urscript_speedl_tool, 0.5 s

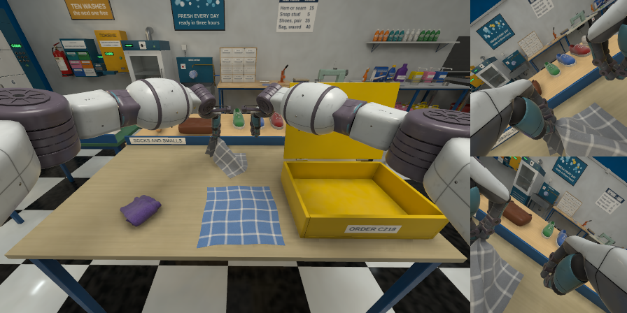R 103 361 812, 0 99 15, -6 -14 99, 0, tips 20 52 152, 34 63 154, 8 65 154. L -95 367 811, 1 99 13, -5 13 -99, 0, tips 21 -46 154, 32 -60 154, 10 -62 155. Base. Head 0 32. Camera 519, 0 52 85, 100 0 0

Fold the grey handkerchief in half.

speedl(in_tool([0.023, -0.018, 0.018, 0.05, 0.00, -0.01]), a=5) # right
rq_move(254) # right
set_thumb([-0.001, -0.014, 0.002]) # right
set_index([0.001, 0.012, 0.001]) # right
set_middle([0.002, 0.013, 0.001]) # right
speedl(in_tool([-0.020, 0.021, 0.015, -0.05, 0.01, 0.03]), a=5) # left
rq_move(255) # left
set_thumb([0.000, 0.000, 0.000]) # left
set_index([0.000, 0.000, 0.000]) # left
set_middle([0.000, 0.000, 0.000]) # left
set_base([0.000, 0.000, 0.000])
set_head([0.00, 0.00])
